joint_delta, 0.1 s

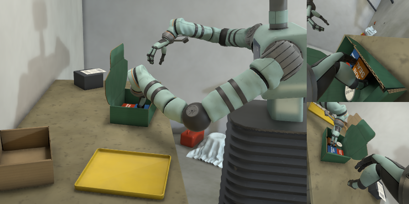R joints 43 76 -23 110 107 -65 11, 523 -263 172, 13 12 -98, 71 68 18, 36, tips 13 15 105, 18 64 105, 4 64 105. L joints 55 25 -33 83 93 -89 -24, 545 30 28, 17 -1 -99, 1 100 -1, 56, tips 12 -11 104, 18 -80 107, 3 -78 106. Torso joints 221. Base. Camera 307 1300 537, 13 -93 -34, -99 -15 4

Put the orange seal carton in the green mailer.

R499499500499499500499499t500500500i500500500m500500500 L490489508492487501488485t500490499i500502500m500508500 B500500500
